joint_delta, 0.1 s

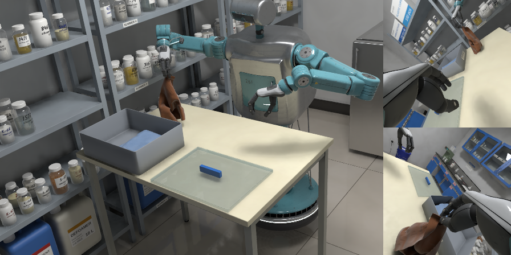R joints 93 89 -50 126 104 -67 6, 444 -308 260, 15 10 -98, 81 56 18, 0, tips 19 46 122, 24 54 125, 5 48 122. L joints 59 72 -32 124 103 -55 -17, 472 210 183, 17 -28 -94, -48 81 -33, 37, tips 15 -21 125, 21 -73 126, 4 -72 126. Torso joints 200. Base. Camera 1858 1116 953, -66 -61 -44, -63 76 -12

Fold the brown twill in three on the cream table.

R533424528490471435568500t499521490i495480491m500497498 L502480508481532492459501t500500500i500499500m500499500 B500500500
